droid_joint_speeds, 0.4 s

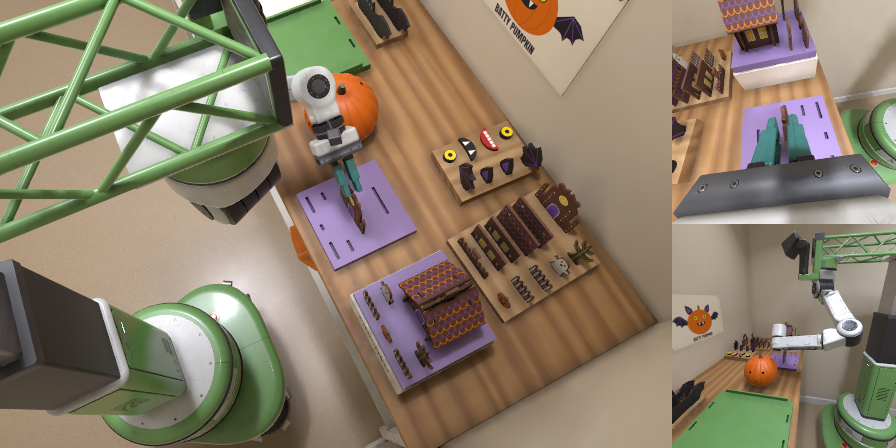R joints -114 61 118 113 -103 -75 -88, 556 65 137, 1 -77 -64, -100 -1 0, 16. Torso joints 569. Base. Camera 331 -334 1076, 16 33 -93, 90 -43 0

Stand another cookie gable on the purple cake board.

[0.23, 0.03, -0.24, -0.10, -0.13, -0.05, -0.09, 0.83, 0.000, 0.000, 0.000, 0.000]
